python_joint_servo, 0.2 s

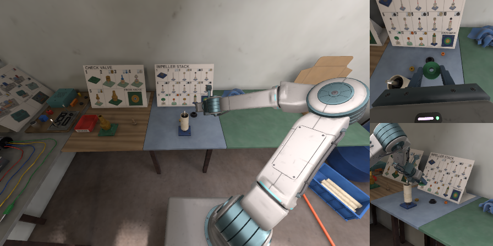R joints 51 50 73 123 59 -37 89, 628 58 978, 72 14 -68, 19 -98 0, 44. Torso joints 515. Camera 2 151 1526, 67 1 -74, 1 -100 0
arm.servo_j([0.898, 0.865, 1.275, 2.152, 1.037, -0.644, 1.561])
arm.gripper.move(0.044)
torso.move(0.515)

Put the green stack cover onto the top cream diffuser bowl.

arm.servo_j([0.913, 0.784, 1.328, 2.179, 1.125, -0.629, 1.553])
arm.gripper.move(0.034)
